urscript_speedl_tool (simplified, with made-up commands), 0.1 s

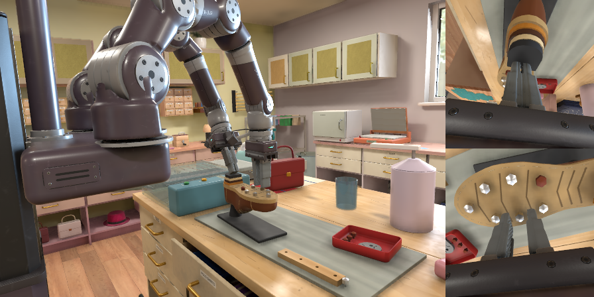R 104 226 868, 1 100 0, -48 0 88, 23. L 25 202 955, 23 86 -45, 88 1 47, 2. Base. Camera 1178, -1 14 99, 100 5 0

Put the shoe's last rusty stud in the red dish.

right: speedl(in_tool([0.039, 0.039, -0.045, 0.00, 0.00, 0.00]), a=5)
right: rq_move(192)
left: speedl(in_tool([0.000, 0.000, 0.000, 0.00, 0.00, 0.00]), a=5)
left: rq_move(238)
set_base([0.000, 0.000, 0.00])
